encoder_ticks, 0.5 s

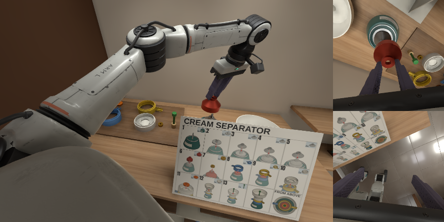R joints 106 44 -78 108 -70 109 -112, 397 -188 294, -1 0 -100, 0 -100 0, 128. L joints 109 17 -104 52 92 -99 -78, 619 237 259, 9 28 -96, -94 34 1, 35. Torso joints 397. Base. Head 43 38. Camera 132 60 539, 57 54 -61, 69 -73 0
3259,2547,1162,3272,1246,3284,775,128,3286,2244,869,2643,3097,919,1158,35,397,0,0,2048,2542,2478

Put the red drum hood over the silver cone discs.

3258,2548,1162,3272,1246,3283,775,128,3261,2226,865,2640,3088,958,1135,24,397,0,0,2048,2541,2477
